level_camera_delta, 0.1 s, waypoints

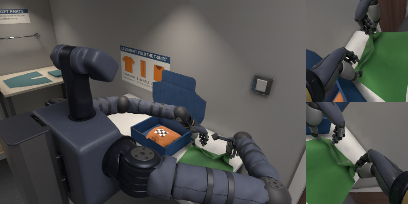R 373 668 780, -2 99 12, 30 -11 95, 0, tips 16 47 121, 17 58 126, 4 53 124, -12 50 122, -28 53 109. L 250 671 866, 3 100 2, -96 4 -27, 32, tips 15 -26 124, 21 -71 125, 4 -74 125, -13 -73 122, -28 -75 109. Base. Camera 1549, 1 44 90, 100 -1 0

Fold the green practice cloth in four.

R501512498500500500500t504524487i502479492m500495497r500502500l500500500 L500500500500500500504t500505501i500499500m500501500r500499500l500500500 B500500501
